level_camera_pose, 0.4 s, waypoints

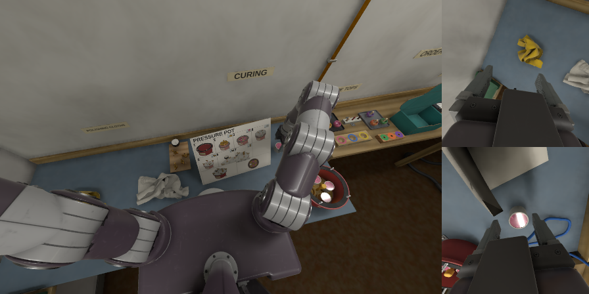R 335 805 485, 0 100 1, -8 -1 100, 70. L -607 504 107, -49 86 12, 79 39 47, 94. Base. Camera 882, 0 87 50, 100 0 0
R584701371500600501492499600070 L348626277451586512579539547094 B500500500

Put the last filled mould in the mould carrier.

R586703373501600502494498600070 B501500500
